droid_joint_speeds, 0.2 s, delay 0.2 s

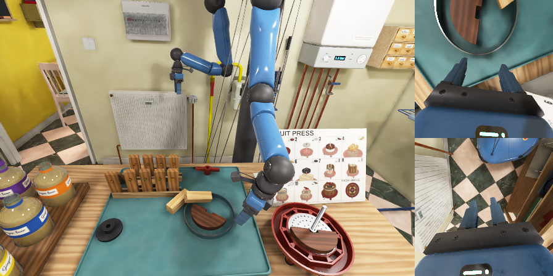R joints 14 -22 133 0 -111 -14, 283 -267 200, 0 0 -100, 0 100 0, 30. L joints 65 23 57 15 -88 61, 324 600 69, 18 -24 -96, -80 -60 0, 72. Torso joints 829. Base. Camera 632 922 617, -37 -76 -53, -91 41 5

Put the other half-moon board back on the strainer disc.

[0.00, 0.00, 0.00, 0.00, 0.00, 0.00, 0.68, 0.00, 0.00, 0.00, 0.00, 0.00, 0.00, 0.24, 0.000, 0.167, -0.060, -0.01]
